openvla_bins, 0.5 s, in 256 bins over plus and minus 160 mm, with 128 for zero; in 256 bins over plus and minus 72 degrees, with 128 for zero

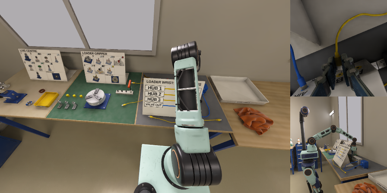R 294 -55 866, -2 73 69, -98 -16 14, 14. Base. Camera 1560, 0 -62 -79

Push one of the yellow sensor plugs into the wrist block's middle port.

134 131 131 129 121 120 0 128 128 128
